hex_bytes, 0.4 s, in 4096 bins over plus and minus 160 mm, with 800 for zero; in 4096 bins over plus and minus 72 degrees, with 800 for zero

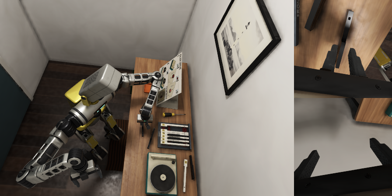R -180 1089 133, 23 91 -36, 93 -9 37, 110. L 124 1324 563, 1 100 0, -100 1 -2, 25. Base. Camera 1404, 10 85 51, 99 -11 0

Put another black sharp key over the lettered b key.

8008008008008008000007FE807859800800800C5A800800800
